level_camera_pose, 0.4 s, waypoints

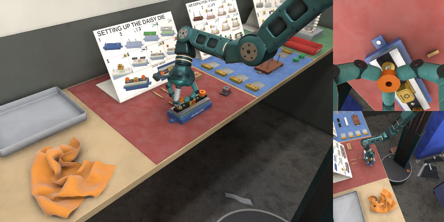R 67 586 848, 0 100 0, 29 0 96, 24, tips 0 -20 135, 18 10 135, -18 10 136. Base. Camera 656, 2 59 80, 100 -3 0
R517647462500600500529500596024t500500500i500500500m500500500 B500500500

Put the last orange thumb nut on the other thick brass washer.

R517647462500600500529500596009t500504498i493496496m507496497
